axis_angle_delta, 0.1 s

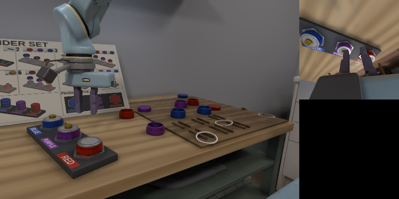R 541 331 84, -1 1 -100, -65 -76 0, 25. Base. Camera 73 430 206, 83 -51 -21, -52 -85 2

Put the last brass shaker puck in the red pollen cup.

position: -0.1 -6.0 -0.1; rotation: 0.00 0.00 1.00 2.0
base: 0.0 0.0 0.0
